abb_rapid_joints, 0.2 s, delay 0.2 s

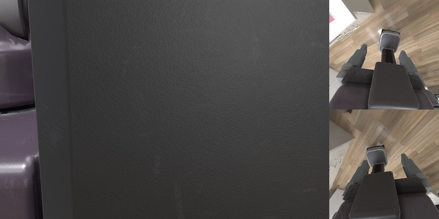R joints 6 29 19 91 0 42 -6, 480 -229 241, 0 0 -100, 0 -100 0, 94. L joints -4 15 10 121 0 34 4, 378 166 276, 0 0 -100, 0 -100 0, 94. Torso joints 850. Base. Camera -363 71 434, 95 -12 -29, -12 -99 3
T_ROB_R: MoveAbsJ [5.6,28.6,19.2,90.6,0.0,41.7,-5.5], vmax, fine, tool0;
T_ROB_R: g_MoveTo 94.0;
T_ROB_L: MoveAbsJ [-4.1,15.1,9.9,121.2,0.0,33.8,4.1], vmax, fine, tool0;
T_ROB_L: g_MoveTo 94.0;
Set_torso [850.3];
Set_base [0.0,0.0,0.0];

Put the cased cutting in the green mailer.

T_ROB_R: MoveAbsJ [5.6,28.7,19.1,90.5,0.0,41.7,-5.6], vmax, fine, tool0;
T_ROB_L: MoveAbsJ [-4.2,15.2,9.9,121.1,0.0,33.8,4.2], vmax, fine, tool0;
Set_base [91.0,-59.1,2.1];
